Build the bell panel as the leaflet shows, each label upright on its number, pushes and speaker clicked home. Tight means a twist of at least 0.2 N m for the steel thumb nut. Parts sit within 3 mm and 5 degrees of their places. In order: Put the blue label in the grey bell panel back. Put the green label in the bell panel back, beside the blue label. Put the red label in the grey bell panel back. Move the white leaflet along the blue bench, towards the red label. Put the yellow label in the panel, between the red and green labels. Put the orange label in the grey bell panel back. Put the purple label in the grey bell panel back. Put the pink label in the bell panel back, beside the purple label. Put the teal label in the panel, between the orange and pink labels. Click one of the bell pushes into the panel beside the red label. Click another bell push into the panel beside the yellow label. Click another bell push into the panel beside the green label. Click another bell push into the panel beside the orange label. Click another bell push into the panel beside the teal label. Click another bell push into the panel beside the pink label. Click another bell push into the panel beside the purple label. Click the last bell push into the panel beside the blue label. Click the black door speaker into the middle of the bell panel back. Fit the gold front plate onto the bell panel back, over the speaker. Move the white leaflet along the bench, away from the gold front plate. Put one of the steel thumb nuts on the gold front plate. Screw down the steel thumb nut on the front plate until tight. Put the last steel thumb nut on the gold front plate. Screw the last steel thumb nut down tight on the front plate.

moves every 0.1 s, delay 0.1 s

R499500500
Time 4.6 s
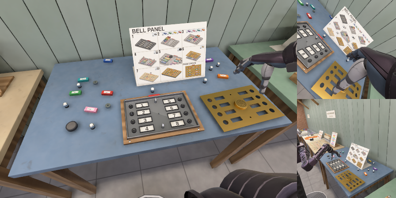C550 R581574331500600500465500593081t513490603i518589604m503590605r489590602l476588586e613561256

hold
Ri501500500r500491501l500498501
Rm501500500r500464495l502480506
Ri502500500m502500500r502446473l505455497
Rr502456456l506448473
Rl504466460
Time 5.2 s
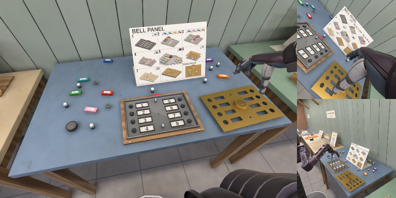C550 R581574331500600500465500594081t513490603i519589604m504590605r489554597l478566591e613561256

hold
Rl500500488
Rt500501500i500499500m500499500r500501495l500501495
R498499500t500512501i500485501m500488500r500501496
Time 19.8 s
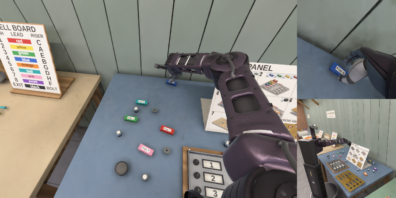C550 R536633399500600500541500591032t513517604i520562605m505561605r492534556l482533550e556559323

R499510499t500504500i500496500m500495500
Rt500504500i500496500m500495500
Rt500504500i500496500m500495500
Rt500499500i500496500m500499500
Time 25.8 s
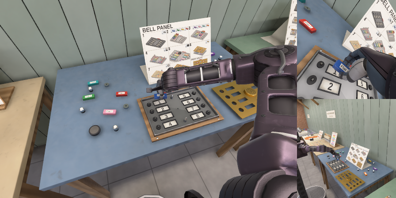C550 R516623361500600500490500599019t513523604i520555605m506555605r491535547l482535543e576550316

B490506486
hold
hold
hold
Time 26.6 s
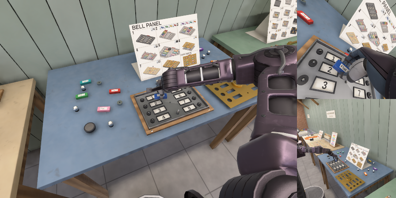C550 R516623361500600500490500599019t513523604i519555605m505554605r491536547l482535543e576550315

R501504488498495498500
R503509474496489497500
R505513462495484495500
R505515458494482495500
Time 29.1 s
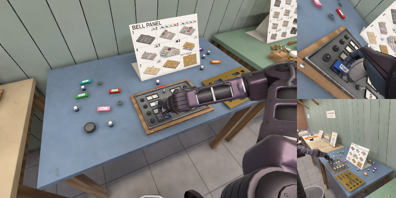C550 R519635341503600496459505591019t512522604i519555605m505554605r491536547l482535543e586557308

hold
hold
Rt500507498i500498499m500496499
R499500499t500501500i500501500m500500501
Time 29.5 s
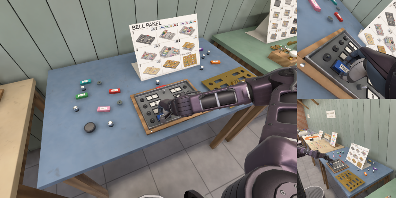C550 R519635340500600500459500591019t512522604i519555605m505554605r491536547l482535543e587558307

Rt500498500i500502500m500502500
R499498499500500500500t500496500i500504500m500505500
R499486500i500504500
R500473500t500501500i500500501m500502500
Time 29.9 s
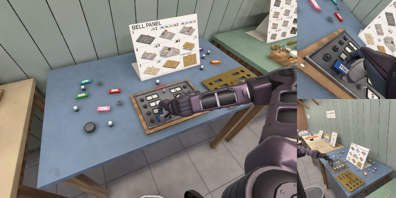C550 R519635340500600500459500591024t512520604i519557605m505556605r491536547l482535543e587558307

R500468499t500497500i500504500m500505500r500499504l501498502
R499474498i500504500m500505500r500499503l500498504
R498484499r500498506l500499503
R499493500l500500502
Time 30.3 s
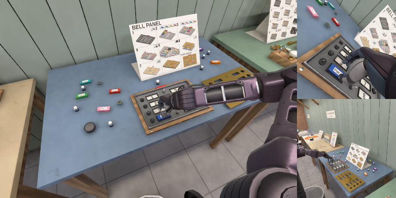C550 R519625340500600500459500591032t512517604i520561605m505561605r491535550l482533545e590555304

Rt501499500i500501500r500499504l500500501
Rl500500501
Rl500500501
Rr500500501l501500501 B504502500
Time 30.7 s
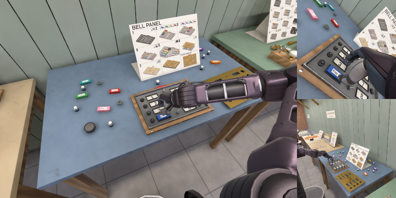C550 R519623340500600500459500591035t513515604i520563605m505563605r491534555l482533547e590554304

Rl501500501 B514509502
Rl500500501 B527519504
R495501502500500499500l500500501 B538527505
Rl500500502 B542529505
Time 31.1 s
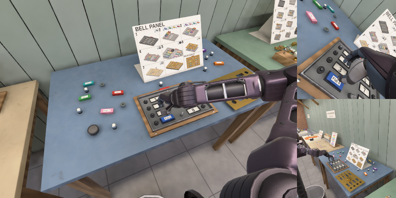C550 R518623341499600500459499591035t513515604i520563605m505563605r491534555l482533548e590554304

B538526505
B528519503
B514510502
hold
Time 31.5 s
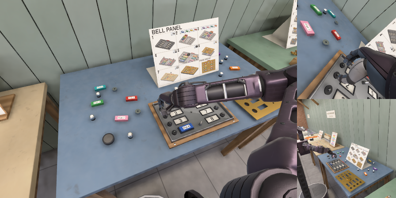C550 R520623340501600500459500591035t513515604i520563605m505563605r491534555l482533550e593554302

hold
hold
hold
hold
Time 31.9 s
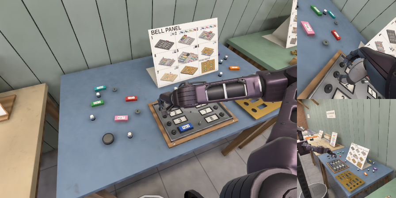C550 R519623340500600500459500591035t513515604i520563605m505563605r491534555l482533550e590554305

hold
hold
R486499502
R470499507500501500500
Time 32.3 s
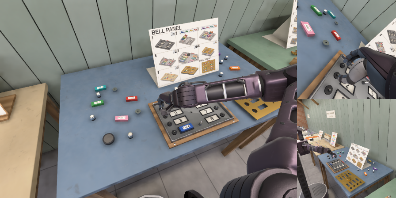C550 R519623340500600500459500591035t513515604i520563605m505563605r491534555l482533550e590554304

R453499512500502500500
R443499514500503500500
R439500515e442501532
R437500515500502500500e438499528
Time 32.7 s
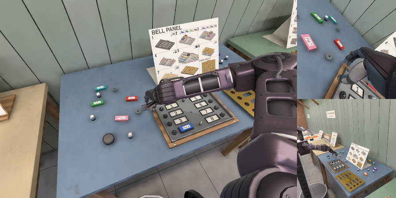C550 R502623345500600500462500592035t513515604i520563605m505563605r491534555l482533550e577554314

R438499515501503500500
R438498514
R438499514501503500500
R439499515e440505506
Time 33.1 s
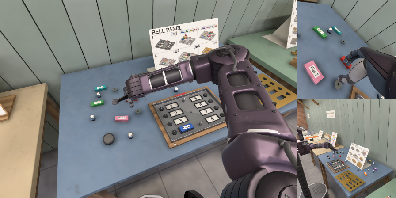C550 R478623351500600500464500593035t513515604i520563605m505563605r491534555l482533550e553555324

R438499515500503501500e439506501
R438500515e438506497
R439503514501503501500e438509491
R443507514
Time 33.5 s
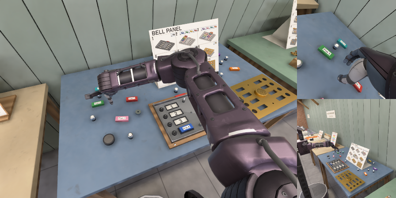C550 R455623357500600499468501595035t513515604i520563605m505563605r491534555l482533550e530557325

R454511511501502500500
R467517508
R484512505
R495505502
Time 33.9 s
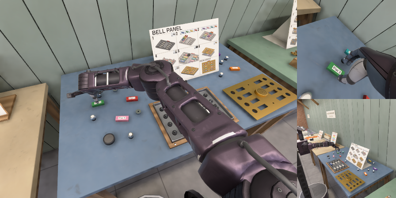C550 R439629361500600499470501595035t513515604i520563605m505563605r491534555l482533550e509563319

hold
hold
hold
hold
R500508498
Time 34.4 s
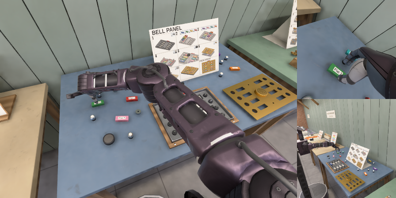C550 R438629362500600500470500595035t513515604i520563605m505563605r491534555l482533550e507565318

R499515497t500505500i500496500m500496500
R499520497
R499517498501501500500i500496500m500496500
R500511499t500504500i500496500m500496500
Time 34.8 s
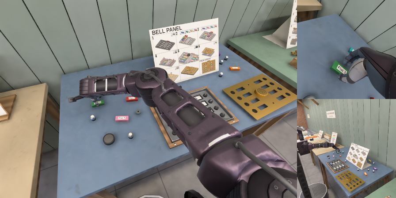C550 R438635361500600500470500595028t513519604i520560605m505560605r491534555l482533550e506568317

Rt500504500i500496500m500496500
Ri500496500m500496500
Rt500504500i500496500m500496500
Rt500502500i501500500m500499500
Rt500508498i500498499m500498499r500500499l500500499
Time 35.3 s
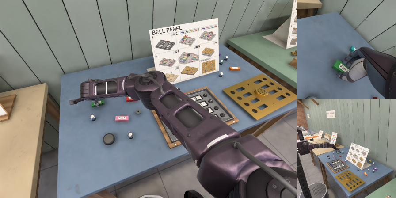C550 R438637361500600500470500596021t513522605i520556605m505556605r491534555l482533550e505570316

Rt501513496i499496499m500496498r500500497l501500498
Rt501514496i499494499m500494498
Rt501513496i499493498m499492497l501500498
Ri499492498r500500498l501500498
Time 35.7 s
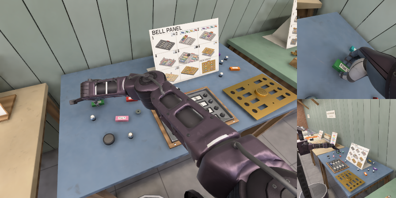C550 R438637361500600500470500596020t513524604i520556605m506556605r492534553l482533548e505570316

Rr500500498
R500500498r500500498l500500498
hold
Rt501514496m500494498r500500498l500500498
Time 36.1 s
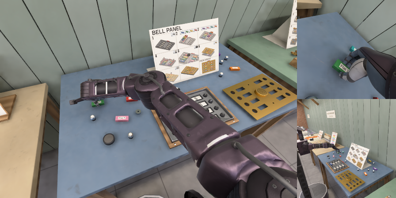C550 R438637361500600500470500596019t513523604i520555605m505555605r492533551l482533546e506570316

hold
hold
R500486499r500501498l500501499
R501473498
R510467497e519475512
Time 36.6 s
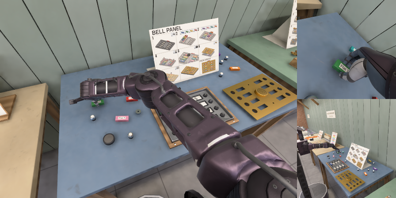C550 R438634361500600501470499596019t513524604i520556605m505556605r492534549l482534544e506569317

R522473493499499499500e527476515
R539480490e544477517
R551486487498499498500e553483516
R559492485498499498500e561485512
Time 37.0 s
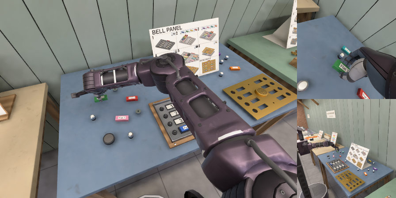C550 R448624359501600500470500595019t513524604i520555605m505555605r492534548l482534544e516560322

R561498483498499498500e559489508
R562499483498499498500
R562502483498498497500
R561499484
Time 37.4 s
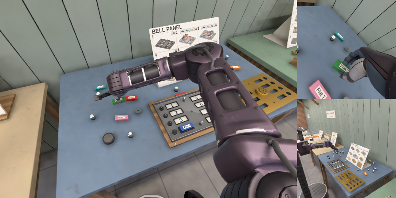C550 R471622353503600498468502595019t513524604i520555605m505556605r492534548l482534544e538554325

R561500484498499497500e558493490
R561500483498499498500e557493486
R561500484498499498500
R562501483498499497500
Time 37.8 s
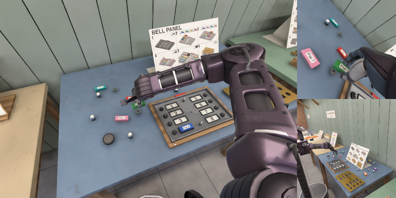C550 R494623347505600497466505594019t513524604i520555605m505556605r492534548l482534544e560553322

R561500484498499497500
R561500483498498497500
R560501484498498498500
R559507484498499498500e549501458
